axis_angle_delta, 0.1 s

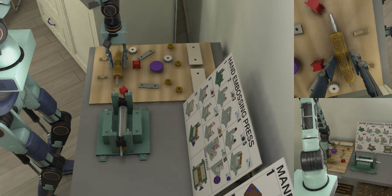R 437 101 47, 0 0 -100, -100 0 0, 44. Base. Camera 575 -966 1046, -1 65 -76, 100 -2 -3

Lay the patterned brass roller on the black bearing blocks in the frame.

position: 0.0 0.0 0.0; gripper: 2.0
base: 0.0 0.0 0.0
